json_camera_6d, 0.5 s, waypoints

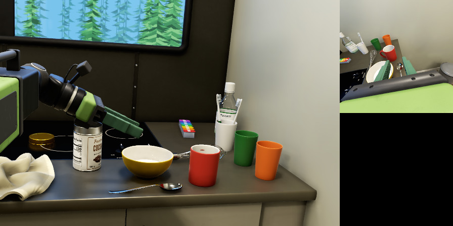R -84 38 922, 84 43 33, 25 24 -94, 41. Camera 416, 8 -97 -23
{"arm": {"position": [-0.084, 0.038, 0.922], "rotation": [0.480, -0.872, -0.098, 0.249, 0.242, -0.938], "gripper": 0.041}}

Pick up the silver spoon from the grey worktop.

{"arm": {"position": [-0.088, 0.149, 0.949], "rotation": [0.506, -0.858, -0.084, 0.253, 0.241, -0.937], "gripper": 0.041}}
